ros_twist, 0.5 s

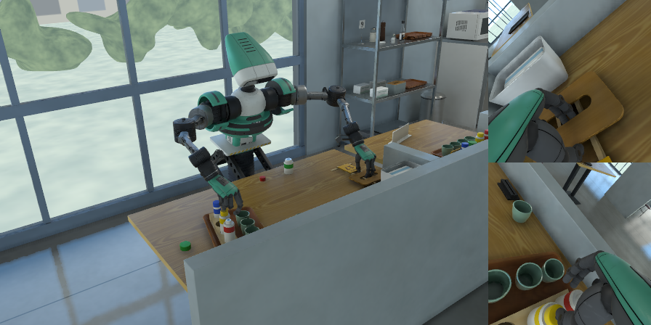R 659 -474 135, -3 3 -100, 91 42 -2, 38, tips 14 20 124, 23 72 126, 7 72 125, -10 40 66, -21 39 59. L 580 309 21, 0 0 -100, -100 1 0, 36, tips 15 -22 124, 24 -73 125, 7 -73 125, -11 -42 56, -22 -42 51. Base. Camera 1890 -1164 913, -78 48 -39, 54 84 -6

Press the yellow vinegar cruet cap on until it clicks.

right_twist: {linear: {x: -0.002, y: 0.003, z: 0.016}, angular: {x: 0.00, y: 0.00, z: 0.00}}
right_gripper: {position: 0.021}
right_thumb: {thumb_x: 0.003, thumb_y: 0.003, thumb_z: 0.000}
right_index: {index_x: 0.000, index_y: 0.000, index_z: 0.000}
right_middle: {middle_x: 0.000, middle_y: 0.000, middle_z: 0.000}
right_ring: {ring_x: 0.000, ring_y: 0.000, ring_z: 0.000}
right_little: {little_x: 0.000, little_y: 0.000, little_z: 0.000}
left_twist: {linear: {x: 0.004, y: -0.003, z: 0.017}, angular: {x: 0.00, y: 0.00, z: 0.00}}
left_gripper: {position: 0.021}
left_thumb: {thumb_x: 0.000, thumb_y: 0.000, thumb_z: 0.000}
left_index: {index_x: 0.000, index_y: 0.000, index_z: 0.000}
left_middle: {middle_x: 0.000, middle_y: 0.000, middle_z: 0.000}
left_ring: {ring_x: 0.000, ring_y: 0.000, ring_z: 0.000}
left_little: {little_x: 0.000, little_y: 0.000, little_z: 0.000}
cmd_vel: {linear: {x: 0.000, y: 0.000}, angular: {z: 0.000}}
